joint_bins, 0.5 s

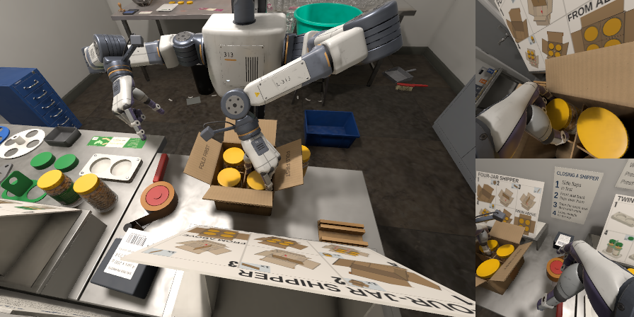R joints 79 77 -53 130 -93 67 -114, 462 -214 249, 5 50 -86, 100 -2 4, 72, tips 15 -13 123, 16 106 124, 6 44 74, -10 40 67, -21 39 60. L joints 120 19 -119 105 83 -88 126, 543 101 134, 0 1 -100, -70 -71 0, 49, tips 15 -3 124, 14 -88 126, 6 -46 63, -10 -43 56, -22 -42 51. Torso joints 547. Base. Camera 883 122 635, -63 -14 -76, -16 99 -5

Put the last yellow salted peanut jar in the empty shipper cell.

128 128 128 128 128 128 128 192 128 128 128 128 128 128 128 128 128 128 128 128 128 128 128 150 134 142 121 149 112 105 155 128 132 128 128 123 128 128 130 134 128 130 133 129 130 133 128 128 128 128
